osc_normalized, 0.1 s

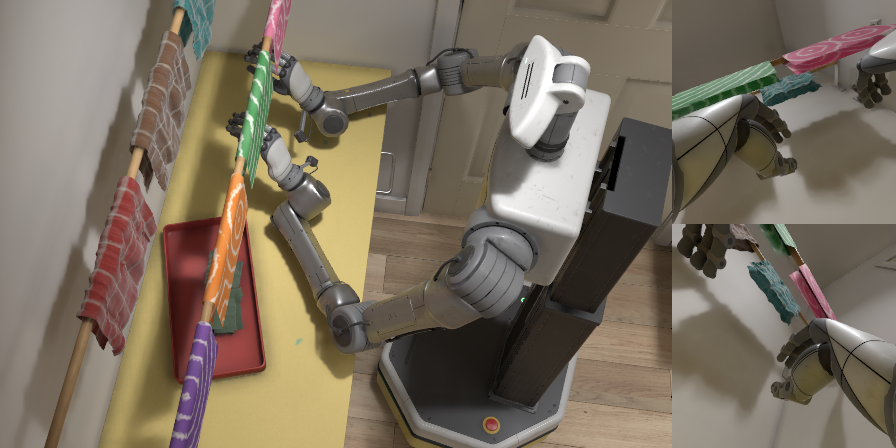R 720 -214 984, 99 -8 10, -10 4 99, 34, tips 15 26 134, 25 76 136, 7 76 135, -11 76 131. L 682 -38 986, 98 -14 10, 11 2 -99, 34, tips 14 -26 134, 25 -75 136, 6 -76 135, -11 -76 131. Base. Camera 136 853 2441, 16 -45 -88, -94 -33 0

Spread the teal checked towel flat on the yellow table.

[0.024, 0.009, 0.026, -0.008, -0.041, 0.000, 0.35, 0.000, 0.000, 0.000, 0.000, 0.000, 0.000, 0.000, 0.000, 0.000, 0.000, 0.000, 0.000, 0.024, 0.010, 0.020, -0.007, -0.040, 0.001, 0.36, 0.000, 0.000, 0.000, 0.000, 0.000, 0.000, 0.000, 0.000, 0.000, 0.000, 0.000, 0.000, 0.000, 0.000, 0.000]
